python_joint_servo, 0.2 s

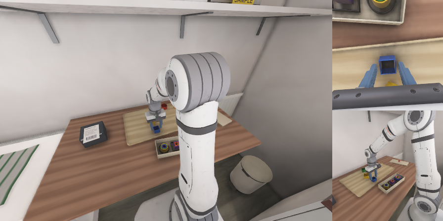R joints -2 11 118 0 51 0, 483 13 43, 0 0 -100, -2 100 0, 47. Torso joints 396. Base. Camera 5 121 560, 74 -27 -62, -34 -94 0
arm.servo_j([-0.029, 0.192, 2.065, 0.005, 0.888, 0.008])
arm.gripper.move(0.047)
torso.move(0.396)
base.move(0.000, 0.000, 0.000)

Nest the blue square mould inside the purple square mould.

arm.servo_j([-0.030, 0.206, 2.082, 0.003, 0.852, 0.010])
arm.gripper.move(0.046)
